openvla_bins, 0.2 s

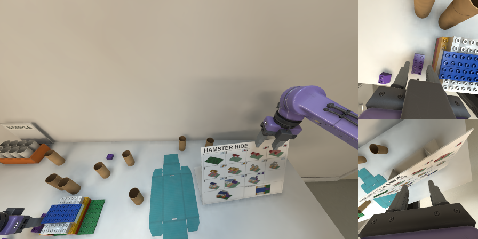R 346 98 496, 0 74 68, 97 15 -17, 51. L -604 421 516, 1 58 82, 100 2 -2, 45. Base. Camera 716, 0 -74 -68

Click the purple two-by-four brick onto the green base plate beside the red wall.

128 128 128 128 128 128 141 128 133 132 128 128 128 122 128 128 128
